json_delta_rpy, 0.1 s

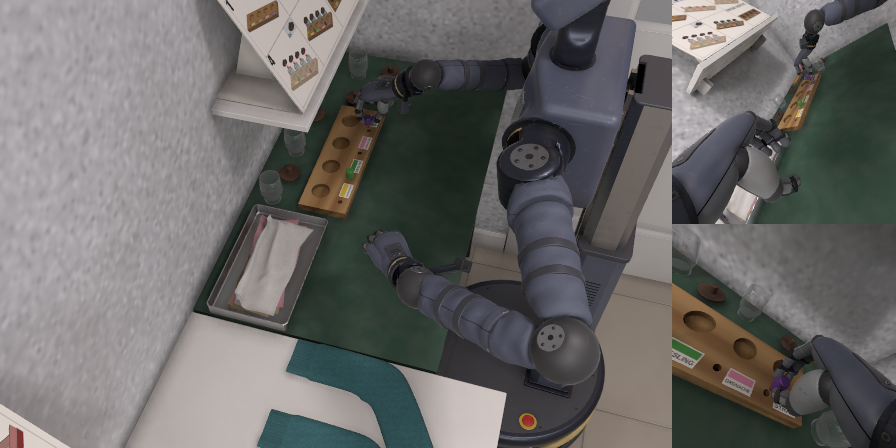R 500 -200 64, 19 0 -98, 98 -3 19, 11, tips 15 34 124, 24 59 125, 6 60 125, -10 43 56, -22 42 51. L 299 269 157, 21 -27 -94, -57 74 -35, 40, tips 15 -19 124, 21 -74 125, 4 -74 126, -13 -75 122, -28 -77 110. Base. Camera 67 1087 1372, 24 -57 -79, -94 -33 -5

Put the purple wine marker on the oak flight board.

{"right": {"position": {"x": -0.5, "y": 0.6, "z": -1.9}, "rotation": {"roll": -0.2, "pitch": 0.4, "yaw": 0.0}, "grip": 0.00}}
